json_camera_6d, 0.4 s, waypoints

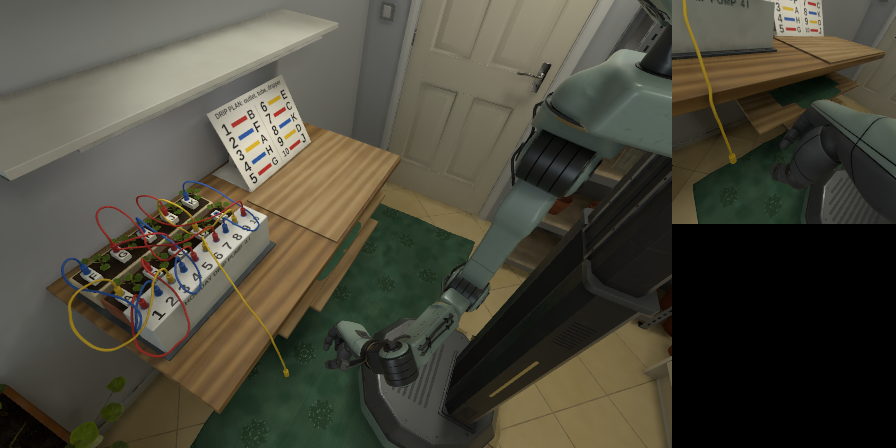R -18 351 874, -50 67 55, -12 -68 72, 14, tips 20 33 148, 21 80 150, 8 52 90, -13 49 79. Base. Camera 1613, 9 -69 -72
{"arm": {"position": [-0.018, 0.351, 0.874], "rotation": [-0.859, -0.293, -0.421, -0.119, -0.683, 0.720], "gripper": 0.014, "thumb": [0.020, 0.033, 0.148], "index": [0.021, 0.080, 0.150], "middle": [0.008, 0.052, 0.090], "ring": [-0.013, 0.049, 0.079]}, "base": [0.000, 0.000, 0.000]}

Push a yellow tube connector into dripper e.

{"arm": {"position": [-0.024, 0.403, 0.928], "rotation": [-0.858, -0.291, -0.423, -0.125, -0.680, 0.722], "gripper": 0.014, "thumb": [0.020, 0.033, 0.148], "index": [0.021, 0.080, 0.150], "middle": [0.008, 0.052, 0.090], "ring": [-0.013, 0.049, 0.079]}, "base": [0.000, 0.000, 0.000]}
